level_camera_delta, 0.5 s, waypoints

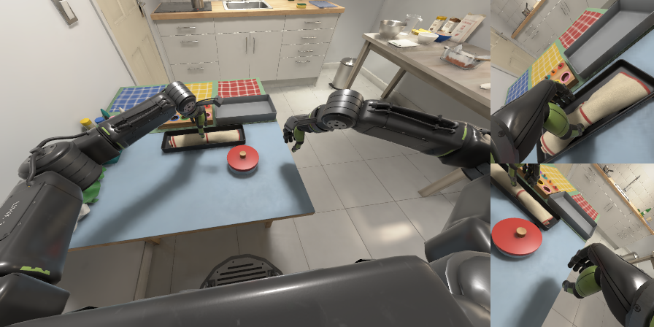R 156 399 391, 0 100 -1, -30 1 95, 28, tips 15 25 125, 21 69 125, 4 69 125, -13 68 122, -27 71 109. L -172 445 520, 0 100 -3, 8 -3 -100, 55, tips 15 -12 124, 21 -81 125, 4 -82 126, -12 -82 122, -27 -84 109. Base. Camera 517, 0 79 61, 100 0 0

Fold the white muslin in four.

R500500500500500500499t500500500i500501500m500500500r500500500l500500500 L500479500502500500499t500499500i500499500m500499500r500500500l500500500
